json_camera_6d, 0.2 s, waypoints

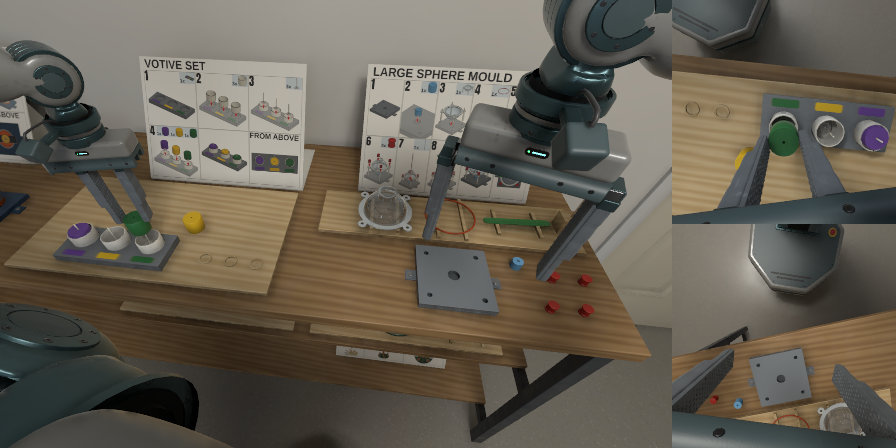R 187 28 404, 0 70 72, -88 -34 33, 128. L -388 -18 612, 0 70 72, -99 9 -9, 39. Base. Camera 1407, 0 -69 -72
{"right": {"position": [0.187, 0.028, 0.404], "rotation": [-0.468, 0.634, -0.616, -0.884, -0.335, 0.326], "gripper": 0.128}, "left": {"position": [-0.388, -0.018, 0.612], "rotation": [0.123, 0.710, -0.693, -0.992, 0.088, -0.086], "gripper": 0.039}, "base": [0.000, 0.000, 0.000]}

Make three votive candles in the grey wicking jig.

{"right": {"position": [0.187, 0.029, 0.403], "rotation": [-0.468, 0.635, -0.615, -0.884, -0.336, 0.325], "gripper": 0.128}, "left": {"position": [-0.388, -0.004, 0.626], "rotation": [0.126, 0.712, -0.690, -0.992, 0.091, -0.088], "gripper": 0.034}, "base": [0.000, 0.000, 0.000]}
